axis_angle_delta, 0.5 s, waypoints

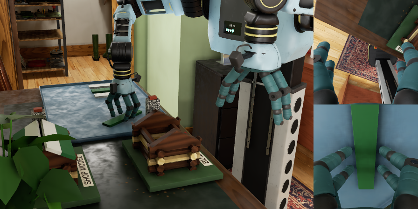R 340 -323 25, 0 0 -100, -10 99 0, 43, tips 19 -29 131, 19 30 131, -19 30 131, -19 -30 131. L 508 263 255, 0 0 -100, 0 -100 0, 112, tips 19 66 131, 19 -66 131, -19 -66 131, -19 66 131. Base. Camera 1165 617 527, -68 -64 -35, -69 72 1

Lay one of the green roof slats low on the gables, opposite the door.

right position: -0.1 0.0 -0.6; rotation: -1.00 0.02 -0.08 0.3; gripper: 3.3; thumb: 0.0 0.5 0.0; index: 0.0 -0.5 0.0; middle: 0.0 -0.5 0.0; ring: 0.0 0.5 0.0
left position: 0.0 0.0 0.0
base: 0.0 0.0 0.0
